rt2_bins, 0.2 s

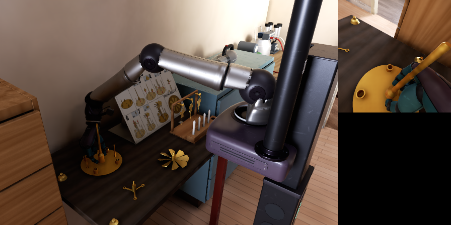R 567 267 31, -28 -19 -94, -11 98 -17, 19, tips 15 23 124, 15 71 125, 6 43 74, -10 40 66, -21 39 59. Base. Camera -196 796 740, 53 -69 -49, -79 -62 2

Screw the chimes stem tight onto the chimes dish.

0 128 128 128 127 128 147 204 128 128 128 128 128 128 128 128 128 128 128 128 128 128 128 128 128 128
